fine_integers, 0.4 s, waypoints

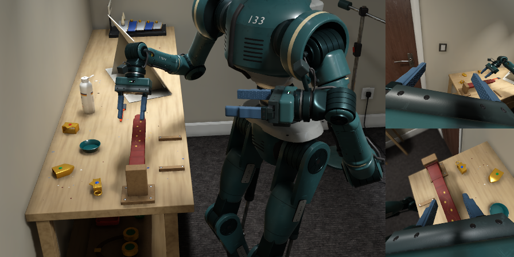R 372 -241 175, 38 43 -82, 77 -64 1, 61. L 366 309 436, 67 -74 -7, -74 -66 -13, 110. Base. Camera 942 1068 890, -46 -75 -48, -85 53 -2
37205,-24076,17460,-25252,-11840,-7989,6073,36625,30919,43645,17746,-9324,17542,11000,0,0,0

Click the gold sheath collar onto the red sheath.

38872,-31055,23627,-28053,-7103,-8306,6077,36630,30910,43609,17750,-9321,17538,11000,-6,-9,-2
